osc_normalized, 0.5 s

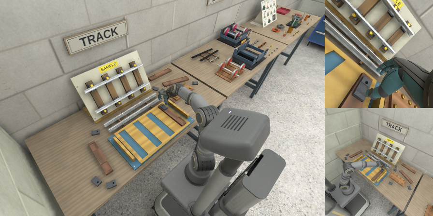R 524 -164 78, 2 0 -100, 100 -10 2, 54, tips 13 6 105, 18 72 106, 3 72 105. Base. Camera -77 473 969, 46 -49 -74, -69 -72 4

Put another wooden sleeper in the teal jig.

[0.001, 0.003, 0.000, 0.000, 0.000, 0.000, -0.32, 0.000, 0.000, 0.000, 0.000, 0.000, 0.000, 0.000, 0.000, 0.000, 0.000, 0.000, 0.000]
